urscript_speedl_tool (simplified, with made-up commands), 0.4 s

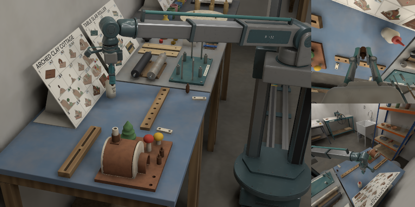R -182 800 1545, 0 100 0, -6 0 100, 15. Base. Camera 942, 0 51 86, 100 0 0

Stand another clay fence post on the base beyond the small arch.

speedl(in_tool([-0.068, -0.219, -0.042, -0.01, 0.00, 0.07]), a=5)
rq_move(254)
set_base([0.000, 0.000, 0.000])
